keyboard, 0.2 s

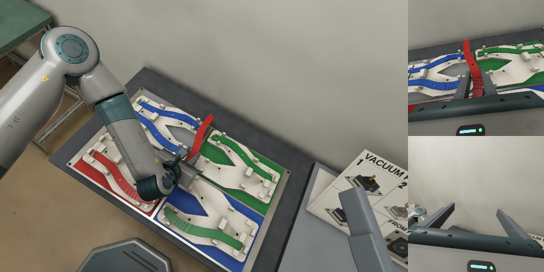R 250 235 49, 0 7 100, 97 24 -2, 128. L 54 740 322, 40 66 63, 85 -1 -53, 30. Base. Camera 803, 11 88 47, 99 -13 0

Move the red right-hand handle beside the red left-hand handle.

L> a22 f1 w2 q16 x10
